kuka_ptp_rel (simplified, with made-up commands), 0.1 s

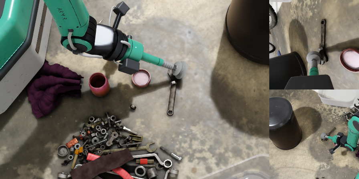R joints 11 74 35 69 -12 -49 91, 603 -64 29, 78 1 -62, -62 -1 -78, 40. Torso joints 112. Camera 570 -417 895, -8 32 -94, 99 9 -5

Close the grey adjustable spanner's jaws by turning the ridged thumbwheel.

PTP_REL {A1 0.33, A2 1.98, A3 -0.86, A4 -2.02, A5 -0.52, A6 0.88, A7 0.29}
